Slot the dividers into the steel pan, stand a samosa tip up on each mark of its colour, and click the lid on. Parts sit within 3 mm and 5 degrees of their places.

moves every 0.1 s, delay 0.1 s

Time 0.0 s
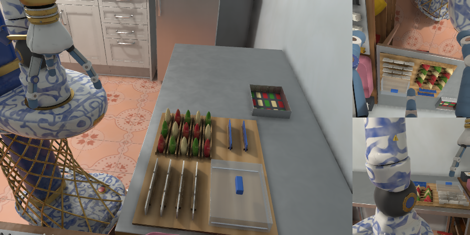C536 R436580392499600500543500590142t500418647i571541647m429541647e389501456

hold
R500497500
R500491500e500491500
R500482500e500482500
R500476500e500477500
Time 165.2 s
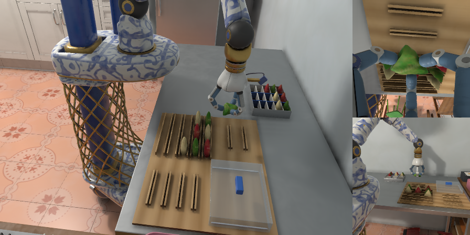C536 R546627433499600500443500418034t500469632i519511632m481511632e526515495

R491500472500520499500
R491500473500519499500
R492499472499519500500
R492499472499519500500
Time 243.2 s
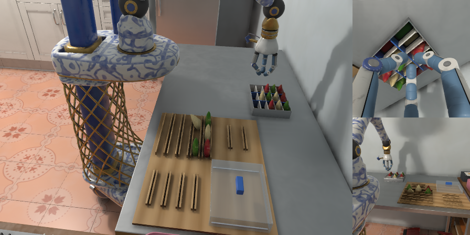C536 R592628504505600502598495520013t500485646i512507646m487507646e529512514

R467500474501501501500t500489500
R460501468502501501500
R458501467502501501500
R458501467502501501500
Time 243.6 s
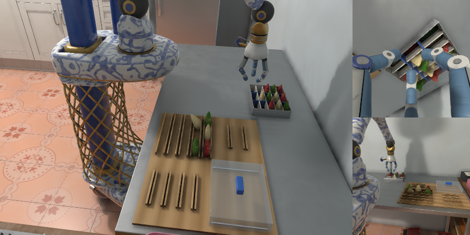C536 R578628493505600505598494518038t500473647i523514646m477513646e523507509

R458500467502501501500
R457501466502501502500
R458501466502501502500
R458501467501502501500
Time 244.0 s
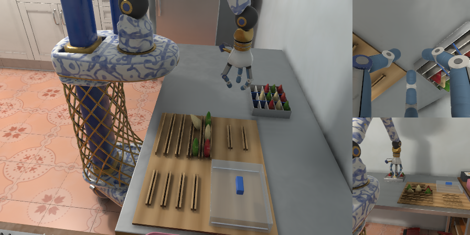C536 R560628479504600508598495517039t500472647i524514646m476514646e514502499

R458501467501502501500
R458501467502501501500
R458501467502501502500
R458501466502501502500
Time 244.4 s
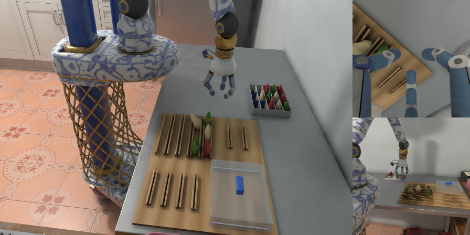C536 R542629466503599511599495515039t500472647i524514646m476514646e505499490

R458501467502501501500
R459503468501501501500
R463505472501501501500
R477510482501501501500
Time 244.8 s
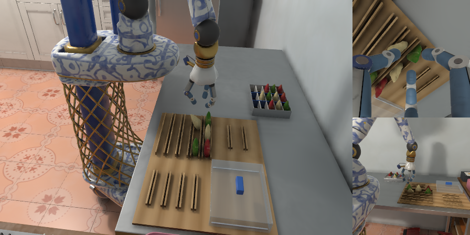C536 R525630452502599513599496513039t500472647i524514646m476514646e497499481

R490513491
R498509498
R499503500
hold
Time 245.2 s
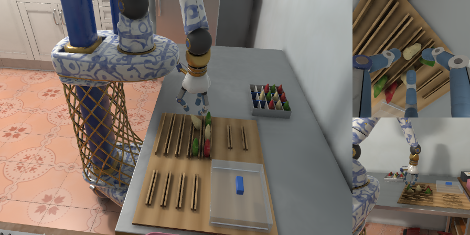C536 R520634449502599514599496512039t500472647i524514646m476514646e496502476

R500500500
R501501500
R501508500
R500515499
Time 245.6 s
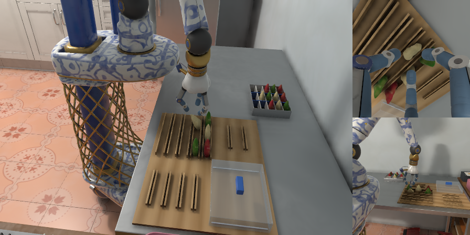C536 R520634449502599514599496512039t500472647i524514646m476514646e496502476

R500518499
R501517499t500503500i498499500m502499500
R503511499t500505500i496498500m504498500
R506504499
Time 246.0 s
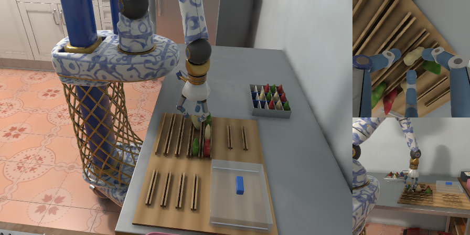C536 R521641449502599514599497512037t500474647i523514646m477513646e498506472

R507500499t500504500i496498500m504498500
R508499499t500502499i498499499m502499499
R508499499t500504498i495497498m505497498
R507499500t500501500i500499500m500499500
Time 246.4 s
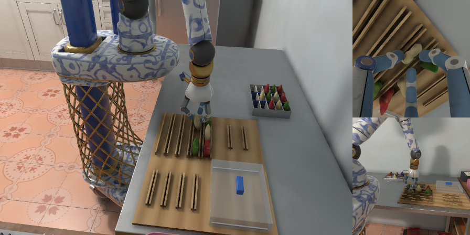C536 R524642448502599514599497512028t500478646i519511646m481511646e500508471

Rt500503500i497498499m504498499
R501500500t500502500
Rt500499501i500500501m500500501
Rt500501500i499499500m501499500
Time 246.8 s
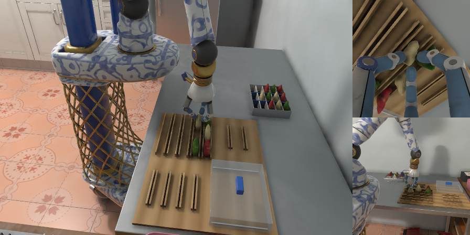C536 R525641448502599514599497512021t500481646i517510645m484509645e501508472

Rt500498501i501501502m498501502
Rt500502501i499500501m501500501
R499501500500501500500t500504501i497498501m503498501
R498502501t500505500i496497500m504497500
R498502501t500506500i495497500m505497500
Rt500506500i495497500m505497500
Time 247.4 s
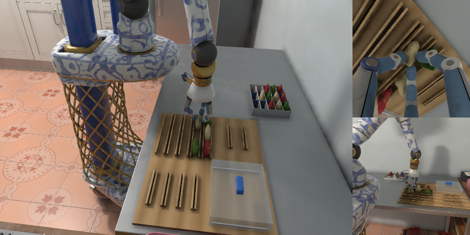C536 R525642448502599514599496511018t500484647i515509647m485509647e501508471

Rt500505500i495497500m505497500
Rt500503498i496498498m503498498
Rt500504497i494497496m505497496
hold
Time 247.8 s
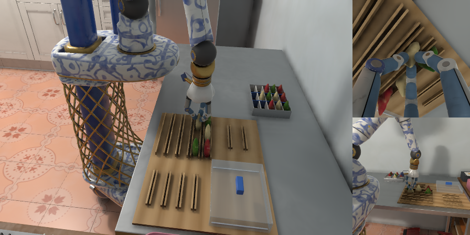C536 R524642448502599514599496512012t500487648i513507648m488507648e501508471

Ri496497497
hold
hold
R500497500
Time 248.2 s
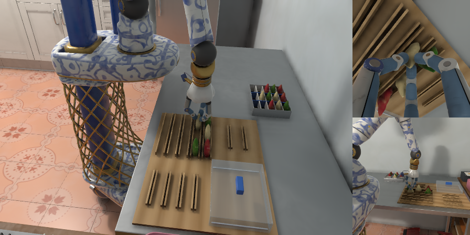C536 R524642448502599514599496512011t500487647i512507646m489507646e501508471

R500495500
R500496500i497496498m503497499
R500498500
hold
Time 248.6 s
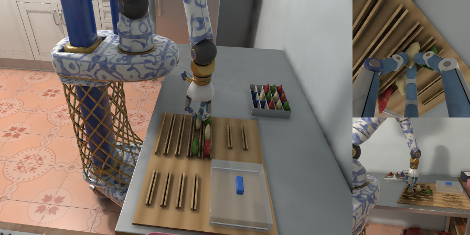C536 R524641448502599514599496512011t500487647i512507646m489507646e500507472

hold
R500492500
R500482500
R500469500
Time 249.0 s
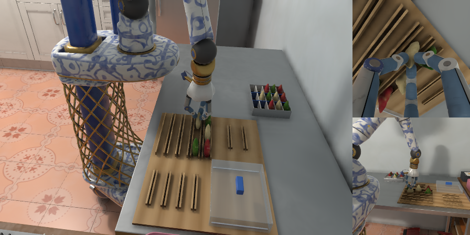C536 R524640448502599514599497512010t500487647i512507646m489507646e500507472

R502460502
R513463511
R525473522
R536486530499499500500
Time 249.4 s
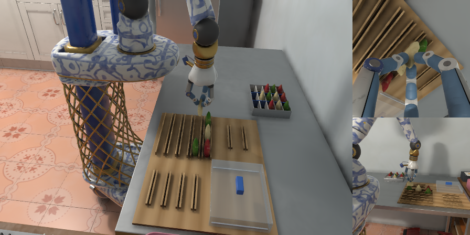C536 R526625450502599513599496512010t500487647i512507646m489506646e496498481

R541495534
R542499535
R542500535500499499500
R542500536t500505497m501497498e521505518
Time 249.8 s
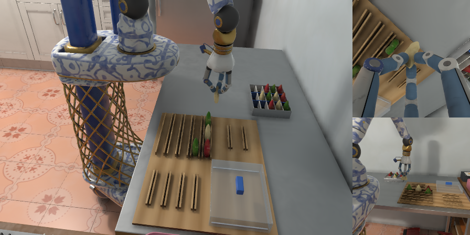C536 R543622463502599512599497512010t500487647i512507646m489506646e502497490

R543500536
R543500536500499499500
R542500535499499498500
R541500535
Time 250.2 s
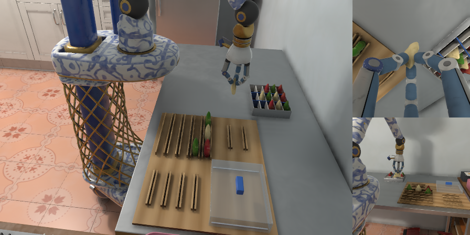C536 R561622478502599512599496514011t500487646i512507646m488506646e511500497

R542500536
R542500535500499499500
R542500535
R540503534499499498500
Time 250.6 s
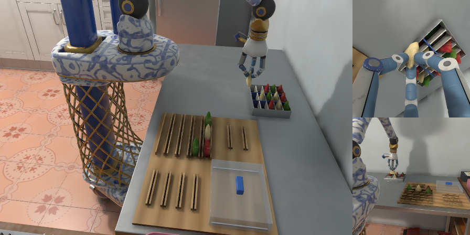C536 R579622493503599510599496515011t500487646i512507646m488506646e519504504

R536507530
R524512519
R510514508
R502510502
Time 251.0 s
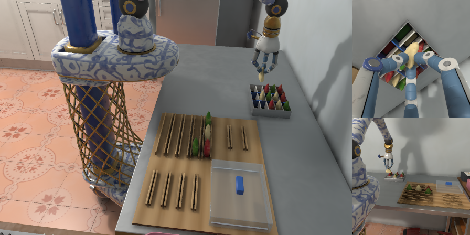C536 R593625505504599509599495516010t500487646i512507646m488506646e528512510

hold
hold
R500499499
R500501499t500504498m501498500
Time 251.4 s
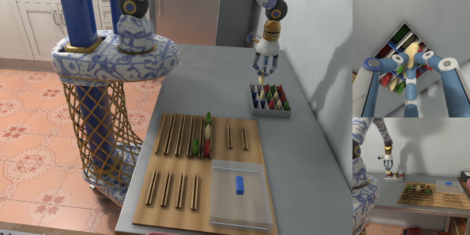C536 R594628505504599509599494516010t500487646i512507646m488506646e529513510

R500507500501499499500
R500515500502498497500
R501525499
R500531499501499498500
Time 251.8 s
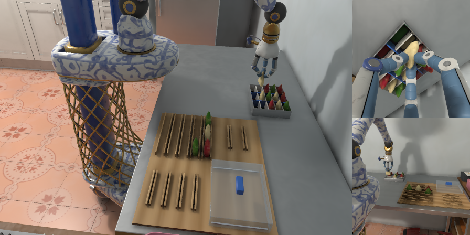C536 R594631505506599511598492517011t500487646i512507646m488506646e530514509

R500528501
R500520500
R500512499
R500506499t500504499i498497499
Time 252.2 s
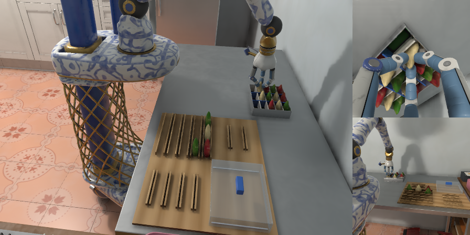C536 R594642505508599512598490518011t500487646i512507646m488506646e534521507

R499502500t500501500i499499500m500499500
Rt500499500i501500500m499500500
R500501500t500498500i501501500m498501500
Ri502501500m498501500
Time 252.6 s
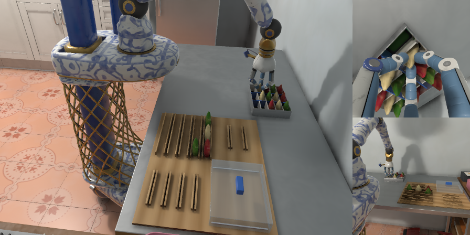C536 R594643505508599512598490518012t500486647i512507647m488506646e534521506

Rt500498500i502501500m497501500
Ri502501500m498501500
hold
hold
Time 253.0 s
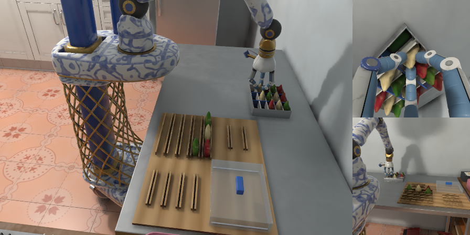C536 R594644505508599512598490518017t500484647i514508646m485508646e535522506

Rt500499500m499501500
hold
Rt500499500
hold
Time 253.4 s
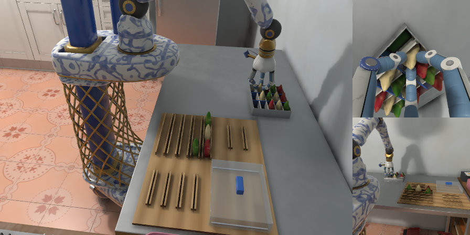C536 R594644505508599512598490518019t500483647i515509646m485508646e535522506

R500498500
R500491500
R499482499
R493472493
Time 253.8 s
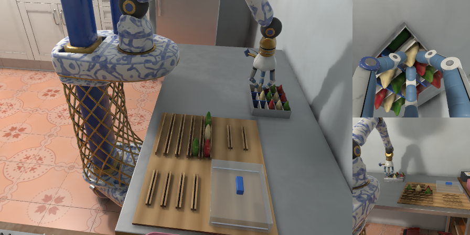C536 R594641505508599512598490518019t500482647i515509646m484509646e534521506

R487468484500501501500t500497500i503502500m498501500
R477478471
R469492460t500498500i502501500
R464499455500501501500
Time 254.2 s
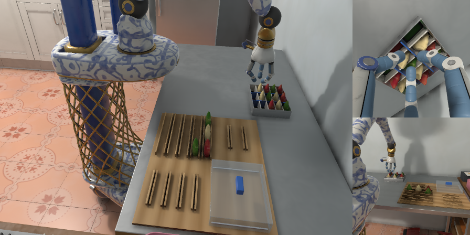C536 R587631496507599512598491517023t500480647i517510646m483509646e527512504

R463500455500501502500
R463500456
R464500455
R464500455500501501500
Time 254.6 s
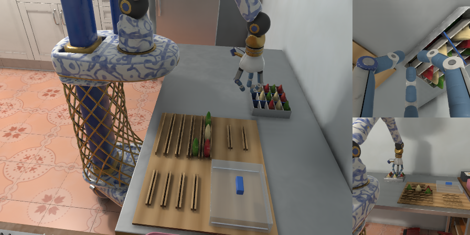C536 R571631478506599512598492516024t500480647i517510646m482510646e519508493

R464500455500501502500
R463500455500501502500
R463500455
R463499455500501501500e485501481
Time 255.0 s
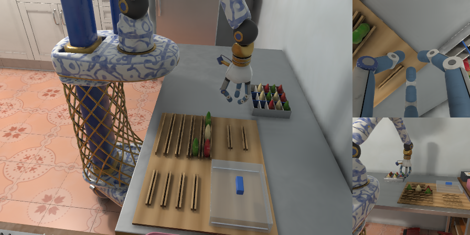C536 R556631459505599512599493515024t500480647i517510646m482510646e511507483

R464499455
R464500455500501502500
R463500455
R464500455500501501500
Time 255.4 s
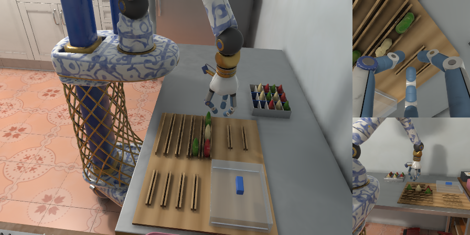C536 R540631440504599513599495514024t500480647i517510646m482510646e504508475

R464500456500501501500
R464500457
R467501460500500501500
R477506471
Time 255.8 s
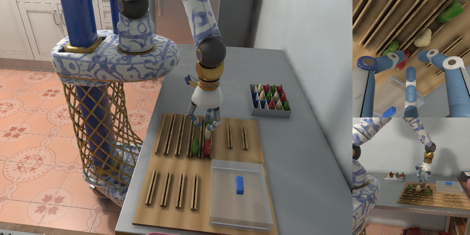C536 R525631422503599513599495513024t500480647i517510646m482510646e497511465

R488510484
R495507494499501501500
hold
R500500500
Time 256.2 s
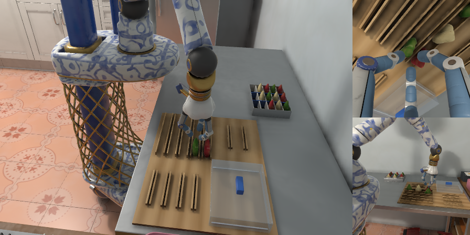C536 R520634415502599513599496512024t500480647i517510646m482510646e494515460

hold
R500501500
R500505500500499500500
R500509500
R501512500
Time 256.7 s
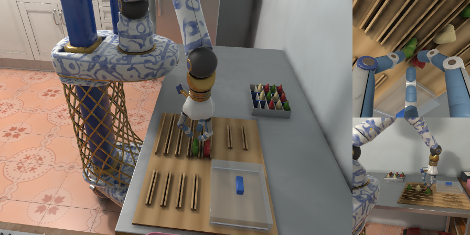C536 R520635415502599513599497512024t500480647i517510646m482510646e495516460

R500513500501500500500
R500512500
R500510500t500503500i498499500m502499500
R500507500t500505500i496498500m504498500
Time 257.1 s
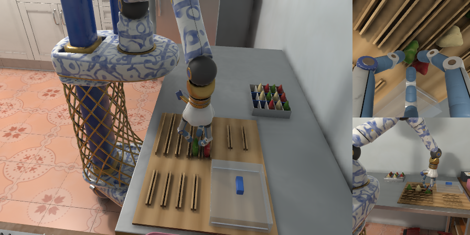C536 R520640415502599514599497513024t500480647i517510646m482510646e496519458

R500504500t500505500
Rt500505500i496498500m504498500
Rt500505500i496497500m504498500
Rt500505500i496497500m504498500
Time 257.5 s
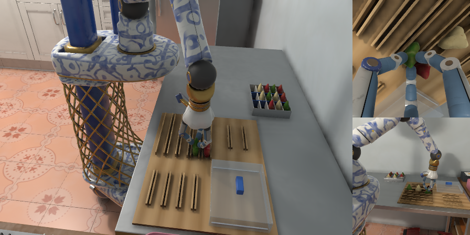C536 R520642415502599514599496513015t500485647i514508647m486508646e496520457

Rt500501499i499499499m501500499
Rt500504498i495497497m505497497
Rt500504497
Rt500505498i494496497
